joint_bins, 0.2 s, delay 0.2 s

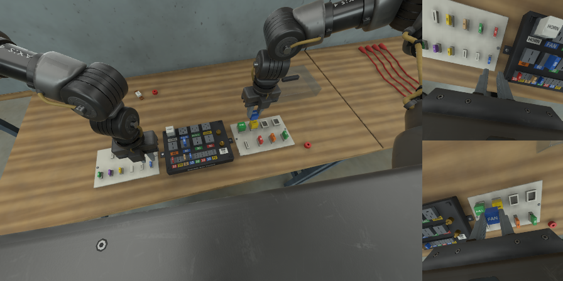R joints 105 31 -120 115 -65 3 -13, 474 -231 102, 0 0 -100, 7 -100 0, 27. L joints 102 20 -116 136 -66 -7 26, 359 161 91, 0 0 -100, 6 -100 0, 19. Torso joints 744. Base. Camera 114 -10 602, 48 -8 -88, -16 -99 0

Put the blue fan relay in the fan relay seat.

125 103 134 116 126 133 142 1 127 156 120 126 128 123 98 44 128 128 128 128
